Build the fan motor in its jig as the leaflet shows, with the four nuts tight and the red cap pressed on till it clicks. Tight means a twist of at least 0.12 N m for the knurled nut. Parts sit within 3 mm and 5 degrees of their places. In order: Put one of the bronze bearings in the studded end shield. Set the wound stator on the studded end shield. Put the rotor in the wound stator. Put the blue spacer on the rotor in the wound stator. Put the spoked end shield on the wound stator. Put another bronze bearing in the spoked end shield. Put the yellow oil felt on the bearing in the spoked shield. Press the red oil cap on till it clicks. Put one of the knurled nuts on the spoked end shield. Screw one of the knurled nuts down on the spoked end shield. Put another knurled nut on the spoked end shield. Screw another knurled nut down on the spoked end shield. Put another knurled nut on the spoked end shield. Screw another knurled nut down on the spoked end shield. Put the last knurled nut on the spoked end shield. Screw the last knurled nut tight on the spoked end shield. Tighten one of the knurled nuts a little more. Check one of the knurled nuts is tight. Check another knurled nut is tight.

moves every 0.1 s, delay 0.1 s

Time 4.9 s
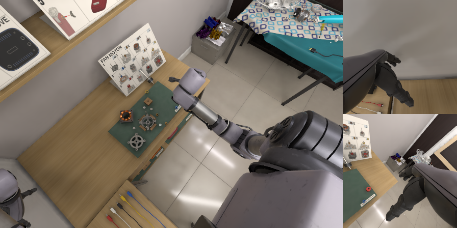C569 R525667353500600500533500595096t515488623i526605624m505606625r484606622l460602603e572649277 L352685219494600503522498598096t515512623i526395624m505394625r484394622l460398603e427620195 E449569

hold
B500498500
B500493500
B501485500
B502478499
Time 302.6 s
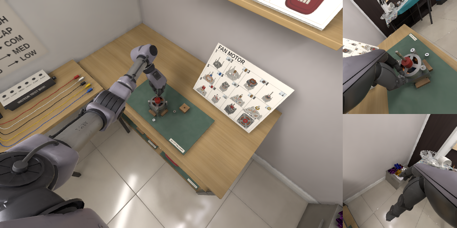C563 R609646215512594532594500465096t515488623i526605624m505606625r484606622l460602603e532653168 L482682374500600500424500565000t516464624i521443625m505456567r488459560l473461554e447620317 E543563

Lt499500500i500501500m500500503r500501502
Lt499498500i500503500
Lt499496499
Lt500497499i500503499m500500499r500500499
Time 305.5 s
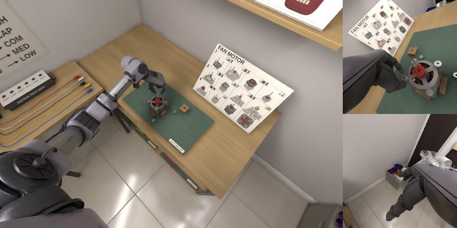C563 R609646216511594532594500465096t515488623i526605624m505606625r484606622l460602603e532653168 L482680375498600499402498479010t515471625i522435626m505457574r489460566l473462559e422632303 E543563

L500508500
L500507501
L500505501t500497500i500502500
Lt500494500i499505500
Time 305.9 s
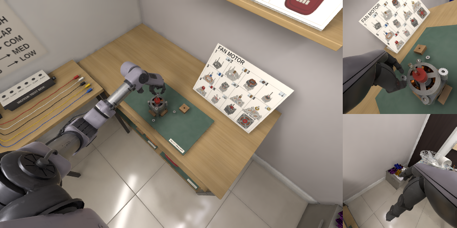C563 R609646216512594532594500465096t515488623i526605624m505606625r484606622l460602603e531653168 L482682375500600500407500464010t515471625i522436626m505457574r489460566l473462559e419635298 E543563

Li499505500
Lt501498499i500502499
L501500500t501493498i499505498m500500499r500500499
Lt501488496i499510496m500500497r500500497l500500497
L501500500500501500500t501490497i499507497
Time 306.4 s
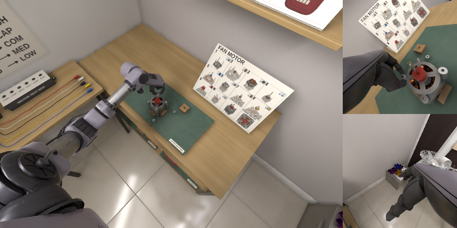C563 R609646216512594532594500465096t515488623i526605624m505606625r484606622l460602603e531653168 L482683375500600500407500464004t514468624i522441625m505457573r489460565l473462559e419635298 E543563

L501499500500506500500t502489497i499507498m500500497r500500497
L501499500500511500500m500500497r500500497l500500498
L501499501500513500500m500500497l500500498
L501500500500513500500t502489497i499508497m500500497r500500497l500500498
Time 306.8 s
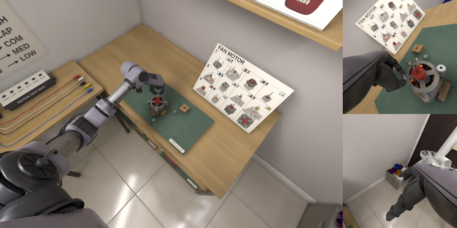C563 R609646216512594532594500465096t515488623i526605624m505606625r484606622l460602603e531653168 L482683375500600500403500475003t514467624i521442625m505456569r489459561l473462555e421634301 E543563

L501500500500513500500t502486496i499511496m500500497l500499498
L501499500500513500500t503484495i499513495m500500497r500499497l500499498
L501499500500508500500t502486496i499510496m500500497l500499498
L501500500t503484495i499512495r500499498l500499498
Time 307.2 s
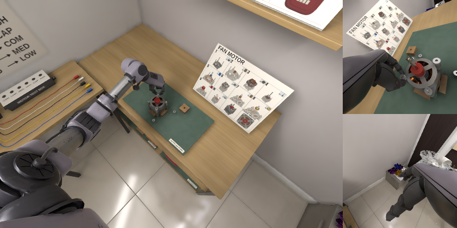C563 R609646216512594532594500465096t515488623i526605624m505606625r484606622l460602603e531653168 L482683375500600500400500493002t514467624i521442625m505456565r488459558l473461553e423632303 E543563

Lt502490497i499507497m500499498r500499498
Ll500499499
Lm500499499r500499499
Lt502492498i500505498
Lt501497499i500502499
Lt500501500i500499500r500501501
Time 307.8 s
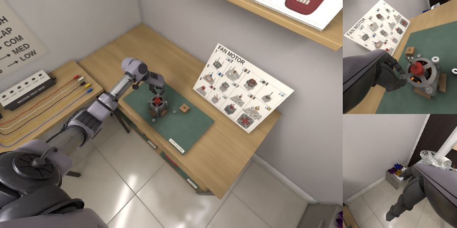C563 R609646216512594532594500465096t515488623i526605624m505606625r484606622l460602603e531653168 L483683375500600500400500494004t514467624i521442624m505455563r488457555l472460551e424632304 E543563

hold
Li500499500
Lt500500499i500499500
Lt500502500i500497500
Li500498500
L500500500500497500500i500499500
L499500500499483500500t500501500m500501502r500500501l500501502
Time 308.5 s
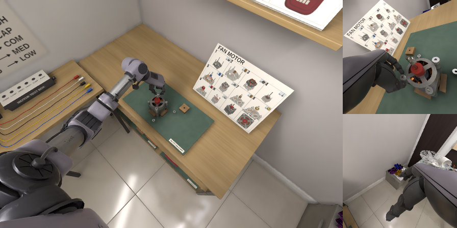C563 R609646216512594532594500465096t515488623i526605624m505606625r484606622l460602603e531653168 L483682375500600500400500493009t514471624i522438625m505455563r488458556l472460551e423632303 E543563

L499500500500470500500t501497500i500498501m500501511r500502510l501503509
L499501499500478500500t501494500i500501501m500501511
L500500499500492499500i500502501
Li500504500
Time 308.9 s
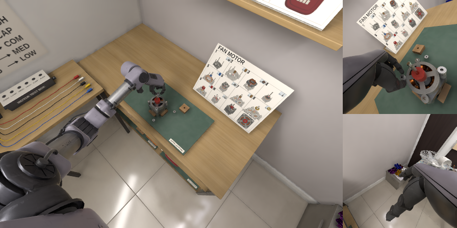C563 R609646215512594532594500465096t515488623i526605624m505606625r484606622l460602603e531653168 L482683375500600499407500464006t515468625i522438626m505457573r489460565l473463559e419635298 E543563

Lt501496499i500502499
Lt501489497i499508497m500500498r500499498l500499498
Lt502483494i499512495m500500497r500500497l500500497
Lt502479492i499516493m500500497r500500497
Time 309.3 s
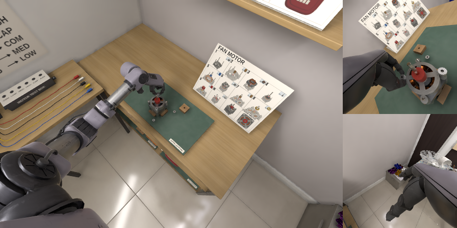C563 R609646216512594532594500465096t515488623i526605624m505606625r484606622l460602603e531653168 L482682375501600500407500464004t515468625i521441625m505456574r489460566l473463559e419635298 E543563

L501500501500501500500t503477491i499518492m500500497r500500497l500500498
L501500501500506500500m500500497r500500497l500500498
L502499501500511500500t505479492m500500497r500500497l500500498
L502499501501513500500m500500497r500500497l500500498
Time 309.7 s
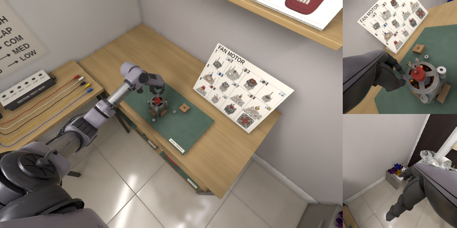C563 R609646216512594532594500465096t515488623i526605624m505606625r484606622l460602603e531653168 L482683375500600500405500469001t513465624i521442624m505456569r489460561l473463556e420634300 E543563

L501499501501514500500m500500497r500499497l500500498
L501499501500514500500
L502499501500513500500m500500497r500499498l500499498
L502499501500508500500
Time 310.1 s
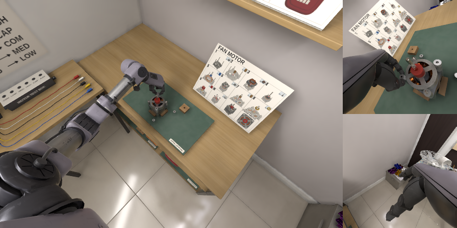C563 R609646216512594532594500465096t515488623i526605624m505606625r484606622l460602603e531653168 L482683375500600500401500489001t513466624i521443624m505456566r488459558l473463554e423632303 E543563

hold
L501499501500501500500m500499498r500499499l500499499
hold
hold
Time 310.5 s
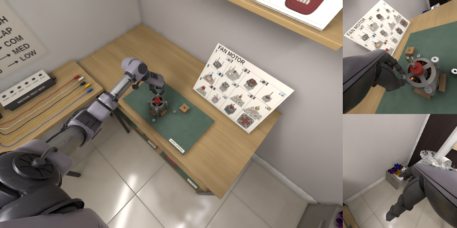C563 R609646216512594532594500465096t515488623i526605624m505606625r484606622l460602603e531653168 L482683375500600500400500494002t513466624i521443624m505455562r488458556l472461551e423632304 E543563

Lt504483494i499513494l500499499
Lt502494498i500505498l500499500
Lt500501500i500499500m500500501l500501500
L501500501l500501501
Li500499500
Lt500500499i500499500
Lt500502500i500497500
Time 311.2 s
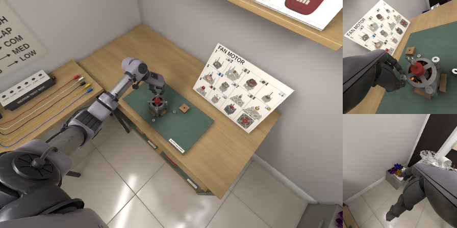C563 R609646216512594532594500465096t515488623i526605624m505606625r484606622l460602603e531653168 L483683375500600500400500494006t513469624i522440624m505455563r488458556l473461552e424632304 E543563

hold
L500500500500497500500i500499500
L499500500500482500500t500501500m500501501r500501501l500500501
L499500500500470500500t502497500i500498501m500501511r500502510l500501508
L499500498500478500500t502494500i500501501
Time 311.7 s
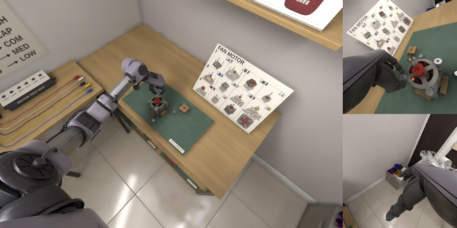C563 R609646216512594532594500465096t515488623i526605624m505606625r484606622l460602603e531653168 L482682375500600500403500477008t513471624i522439624m505456564r488458557l473461553e420635299 E543563

Li500502501l500501505
Lt501500500i500504500r500500502
Lt501497499i500501499
Lt501489497i500508497m500500499r500500499l500500499
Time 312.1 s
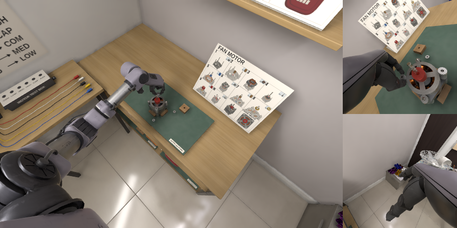C563 R609646216512594532594500465096t515488623i526605624m505606625r484606622l460602603e531653168 L482682375500600500407500464005t515469625i522440626m505456574r489460566l473462559e419635298 E543563

Lt502478493i499517493m500500497r500500497l500500498
Lt503470488i498525488l500500497
L501500501m500500497r500500497
L501500501500505500500t505472488m500500497r500500497l500500498
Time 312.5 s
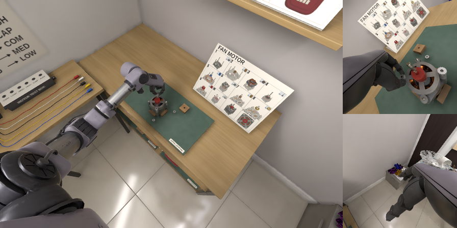C563 R609646216512594532594500465096t515488623i526605624m505606625r484606622l460602603e531653168 L482683375500600500407500464001t512466624i521443624m505456571r489460563l473462557e419635298 E543563

L501499501500511500500t508472488m500500497l500500498
L501499502500514500500m500500497r500500497l500500498
L501499502500514500500m500500497l500500498
L501499502500514500500t509473489i498522489m500500497r500499497l500499498
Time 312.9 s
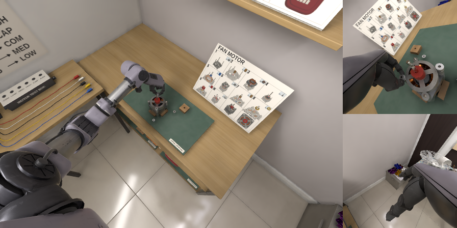C563 R609646216512594532594500465096t515488623i526605624m505606625r484606622l460602603e531653168 L482683375500600500402500479001t511465624i521443624m505456567r489460560l473462554e421633301 E543563

L501500501500513500500
L501499501500509499500t508474489i498521490m500500497r500499498l500499498
Li498520490m500499498r500499498
Lt507475490m500499498l500499499
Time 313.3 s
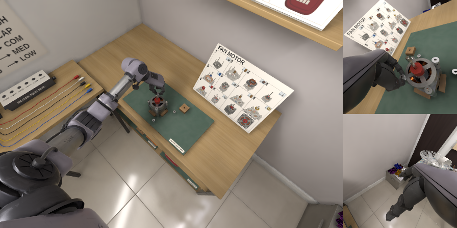C563 R609646216512594532594500465096t515488623i526605624m505606625r484606622l460602603e531653168 L483683375500600500400500494001t513466624i521443624m505456565r488459557l473461553e423632304 E543563

L501500501i498520491r500499499l500499499
Lt506481494i499515494
Lt502493498i500505498
Lt499500500i500500499m500500501r500501501l500501501
Lt499500500i500499500
Lt500500499
Lt500500499i500499500
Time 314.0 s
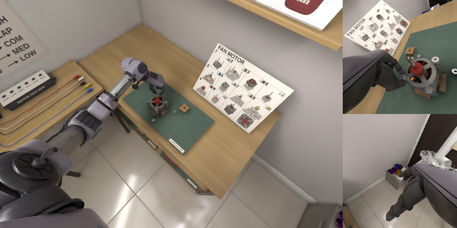C563 R609646216512594532594500465096t515488623i526605624m505606625r484606622l460602603e531653168 L483683375501600500400501495005t513468625i522441625m505455564r488458556l473461552e424632304 E543563

Lt500502499i500497500
Lt500503500i500496500
Li500498500
Lt501502500m500501502r500500502l500500501
L500500500500497501500i500499500m500501505r500501505l500501504
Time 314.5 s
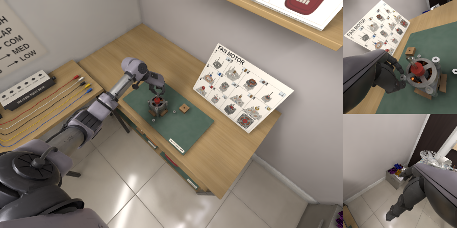C563 R609646216512594532594500465096t515488623i526605624m505606625r484606622l460602603e531653168 L483683375501600500400501495010t513471624i522438625m505455564r488458557l473461552e424632304 E543563

L499500500500482501500t501500500i500499501m500500506r500501505l500501505
L499500500500470500500t501498500i500498501m500500508r500501507l500501506
L499501499500478499500t502495501i500503501
Lt501495500i499505500
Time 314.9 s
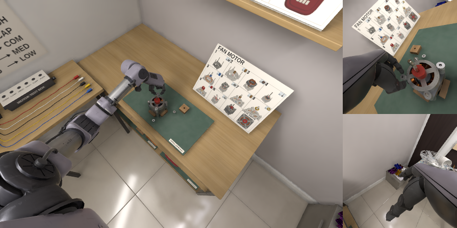C563 R609646216512594532594500465096t515488623i526605624m505606625r484606622l460602603e531653168 L482683375500600500406500467010t514471624i522436626m505456572r489460564l473463558e420635299 E543563

L501499501t501495500i500505500
Li500503499
Lt501487496i499511496m500500499r500500499l500500499
Lt502477491i498520490m500500497r500500497l500500497
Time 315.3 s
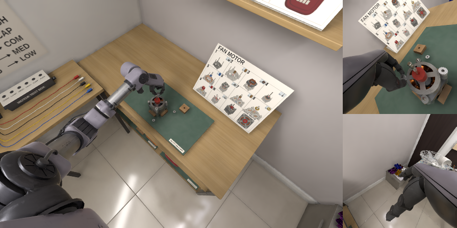C563 R609646216512594532594500465096t515488623i526605624m505606625r484606622l460602603e531653168 L482683375500600500407500464005t515468625i521441625m505456574r489460566l473463559e419635298 E543563

Lt502475490i498522490
Lt503485495i499513495m500500497r500500497
L501499500500505500500i499512495m500500497r500500497l500500498
L501499499500511500500t506487496m500500497l500500498
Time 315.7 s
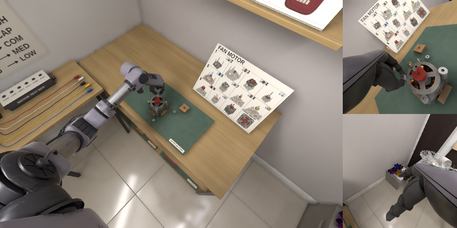C563 R609646216512594532594500465096t515488623i526605624m505606625r484606622l460602603e531653168 L482683375500600500406500465001t512466624i521443625m505456570r489460562l473463556e420635299 E543563

L501500500500514500500m500500497r500500497l500500498
L501500500500514500500m500500497l500499498
L501500499500514500500m500500497r500499497l500499498
L501500499500512500500
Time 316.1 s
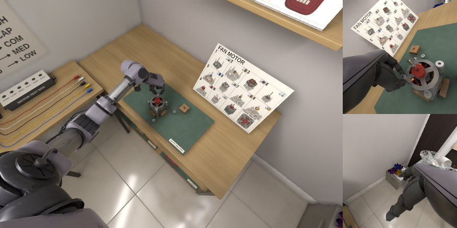C563 R609646216512594532594500465096t515488623i526605624m505606625r484606622l460602603e531653168 L483683375500600500402500483002t514467624i521443625m505456567r489460559l473462554e422633302 E543563

L501499500500508500500t504483494i499514494m500500497r500499498l500499498
Lt503485495i499512495m500499498r500499499
Lt503484495i499513495m500499498r500499499
Lt504481493i499516493r500498499l500499499
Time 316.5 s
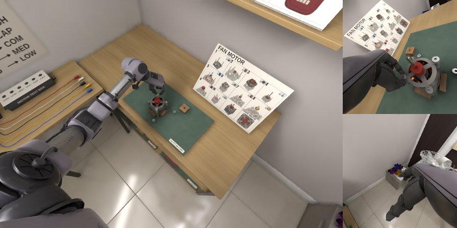C563 R609646216512594532594500465096t515488623i526605624m505606625r484606622l460602603e531653168 L483683375500600500400500495003t515467624i521443625m505455563r488458556l472461551e424632304 E543563

Lt503484495i499513495r500499500
Lt501495499i500505499r500501500
Lt500501500i500499500m500500501l500501501
L500500500
Lt500500499i500499500
Lt500500499i500499500
Lt500502500i500497500
Lt500503500
L500500500t500502500
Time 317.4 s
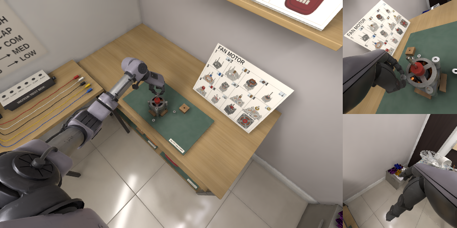C563 R609646216512594532594500465096t515488623i526605624m505606625r484606622l460602603e531653168 L483683375500600500400500494008t514470624i522439625m505455563r488458556l473461552e423632304 E543563

Li500498500m500501504r500501504l500501503
L500500500500497500500m500502507r500501505l500501505
L500500500500482500500t501500500i500498500m500502508r500501507
L499500500500470500500t501499501i500500501m500500507r500501507l500500505
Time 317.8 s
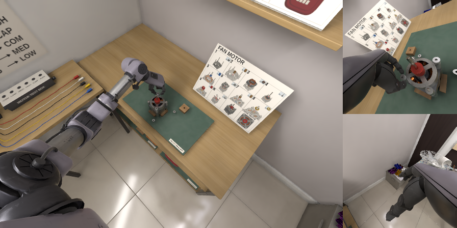C563 R609646216512594532594500465096t515488623i526605624m505606625r484606622l460602603e531653168 L483682375500600500401500483010t514472624i522437625m505457570r489460561l473462556e422633302 E543563

L499501498500478500500t501496501i500503501
L500500499500492500500t500495500i500504500
Lt500494500i499506500
Lt500498499i500502499
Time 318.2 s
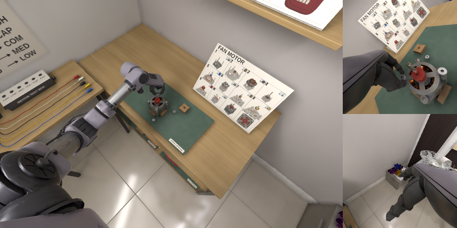C563 R609646216512594532594500465096t515488623i526605624m505606625r484606622l460602603e531653168 L482682375500600500407500464005t515469625i522440626m505456574r489460566l473462559e419635298 E543563

Lt500490497i499508497m500500499r500499499l500500499
Lt502479492i499519491m500500497r500500497l500500498
Lt504469486i498528485l500500497
L501500501500501500500t504469486i498528485m500500497r500500497
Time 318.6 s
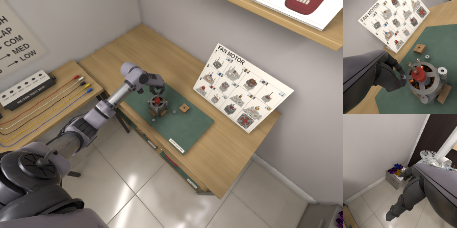C563 R609646216512594532594500465096t515488623i526605624m505606625r484606622l460602603e531653168 L482683375500600500407500464002t514466624i521442625m505456572r489460564l473462558e419635298 E543563

L501499501500506500500i498528485m500500497r500500497l500500498
L501499501500511500500t507470487m500500497r500500497l500500498
L501499502500513500500m500500497r500500497l500500498
L501499502500514500500m500500497r500499497l500500498
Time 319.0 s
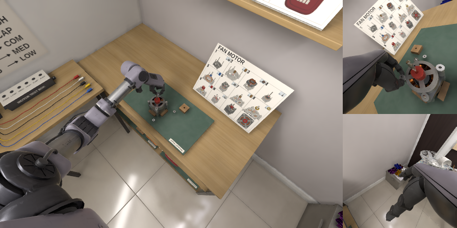C563 R609646216512594532594500465096t515488623i526605624m505606625r484606622l460602603e531653168 L482683375500600500403500474001t511466624i521444624m505456568r489460561l473462555e420635299 E543563

L500499501500514500500
L500499501500513500500t509469486m500500497r500499498l500499498
L501499501500509500500
hold
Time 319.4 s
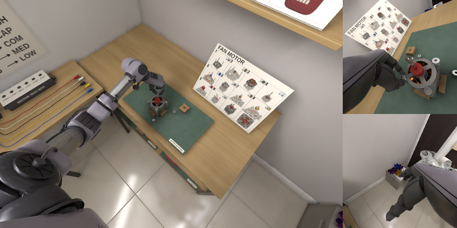C563 R609646216512594532594500465096t515488623i526605624m505606625r484606622l460602603e531653168 L483683375500600500400500493001t513466624i521444624m505456565r488459558l473461553e423632303 E543563

L500499501m500499498r500499499l500499498
hold
Lt506476491i498521490l500499499
Lt502492497i499507497m500501501l500500501
Lt500501500i500500499r500501501l500501501
Li500499500l500501501
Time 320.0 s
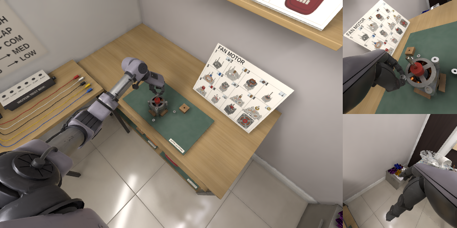C563 R609646216512594532594500465096t515488623i526605624m505606625r484606622l460602603e531653168 L483683375500600500400500494003t513467624i521443625m505456563r488458556l472460551e424632304 E543563

hold
Lt500500499
Lt500502500i500498500
Lt500504500i500496500
hold
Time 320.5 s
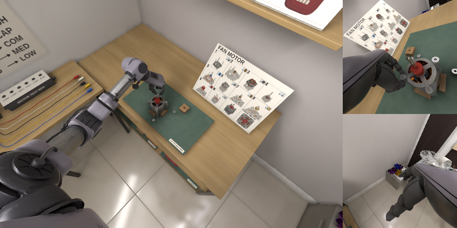C563 R609646216512594532594500465096t515488623i526605624m505606625r484606622l460602603e531653168 L483682375500600500400500495006t513470624i522440625m505456564r488459557l473461552e424632304 E543563

Lt501502500i500498500m500500504r500501503l500501503
Li500499500m500500506r500501505l500501505
Lm500501507r500501506
Lt501499500i500499500m500500506r500500505l500500504
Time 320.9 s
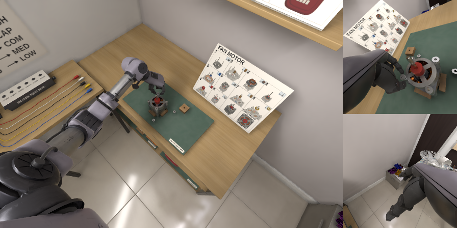C563 R609646216512594532594500465096t515488623i526605624m505606625r484606622l460602603e531653168 L483682375500600500400500495010t514472624i522437625m505456567r489460560l473462555e424632304 E543563

Lm500500504
Lr500500502l500500502
Li500499501m500500501
hold
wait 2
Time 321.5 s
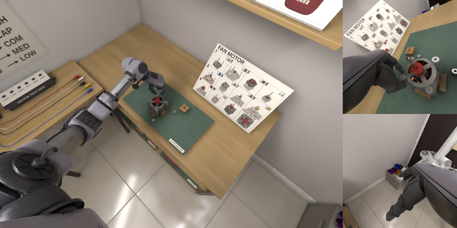C563 R609646216512594532594500465096t515488623i526605624m505606625r484606622l460602603e531653168 L483682375500600500400500495010t515471624i522435626m505457574r489460566l473462559e424632304 E543563

L499501500
hold
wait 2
L500500501500482500500
L500499501500468500500t501499501i500503500
